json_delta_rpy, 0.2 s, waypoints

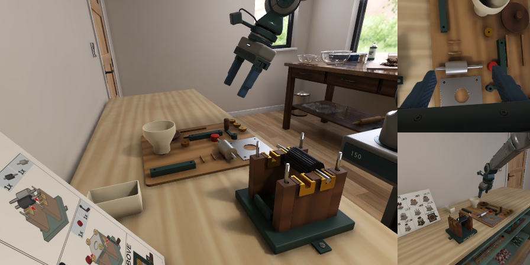R 557 -166 224, 44 -18 -88, -1 -98 20, 78. Base. Camera 824 374 342, -25 -89 -39, -95 30 -6

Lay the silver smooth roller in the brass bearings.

{"arm": {"position": {"x": 1.0, "y": -2.4, "z": -24.8}, "rotation": {"roll": 1.6, "pitch": 2.0, "yaw": 0.0}}}
